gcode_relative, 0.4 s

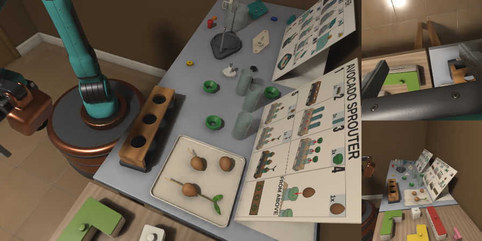R 352 -478 1075, 0 0 -100, 0 100 0, 110. Camera 762 -615 1474, -20 56 -80, 94 35 1

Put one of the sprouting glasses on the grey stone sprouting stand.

G91 G1 X45.2 Y52.2 Z-6.2 A0.1 B0.1 C0.0 S70.0
